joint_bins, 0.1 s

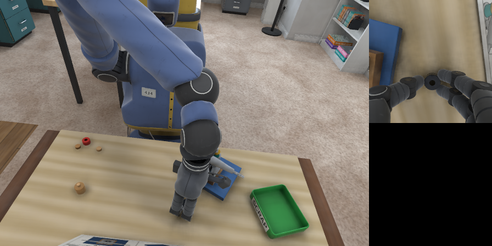R joints 148 0 -133 98 -40 52 -148, 696 116 38, -1 0 -100, 93 -38 -1, 22, tips 0 -22 176, 15 22 178, -15 21 177. Torso joints 226. Camera 1000 58 625, -72 6 -69, 0 100 8

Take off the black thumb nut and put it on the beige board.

129 128 128 127 128 130 127 45 128 128 128 128 127 128 128 127 128 128
